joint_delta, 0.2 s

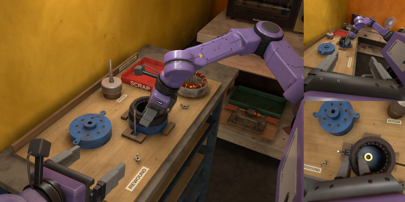R joints 115 57 75 118 61 86 25, 523 -183 67, 41 10 -91, 21 -98 -1, 26. L joints 143 54 36 95 37 -84 112, 492 158 220, -11 -95 -28, -99 11 3, 94. Torso joints 619. Camera 243 531 682, 28 -76 -58, -93 -36 2

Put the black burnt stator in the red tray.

R531493511493514534479474 L505505498506497501500500
